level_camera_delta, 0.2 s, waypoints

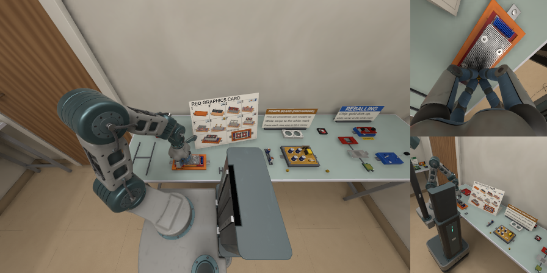R -127 686 365, 0 100 0, -13 0 -99, 10, tips 0 -14 156, 15 0 156, 0 15 156, -14 0 157. Base. Head -90 52. Camera 747, 0 79 62, 100 0 0

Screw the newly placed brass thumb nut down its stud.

R500500500500524500490t500502499i496499498m500496498r506499497 B500500500
